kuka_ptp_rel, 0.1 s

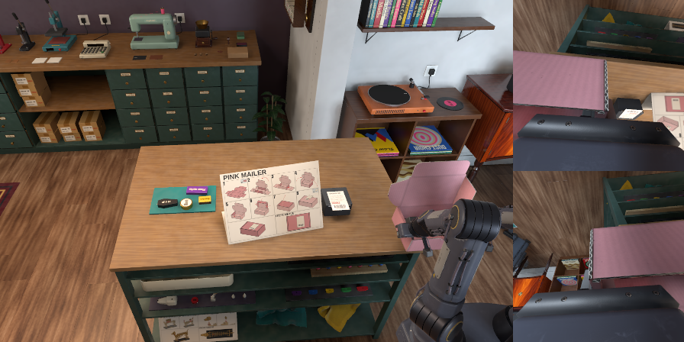R joints -77 40 -67 126 34 15 -13, 438 -108 149, 50 0 -87, 0 100 0, 9. L joints -61 26 -46 127 139 -15 -125, 436 122 149, 50 1 -86, -1 100 0, 9. Torso joints 559. Base. Camera -409 764 1249, 75 -7 -66, -9 -100 1

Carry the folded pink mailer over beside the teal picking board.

R: GRIP(7.8)
L: GRIP(8.4)
SET_base({forward 0.0, left 13.4, turn_left 0.03})
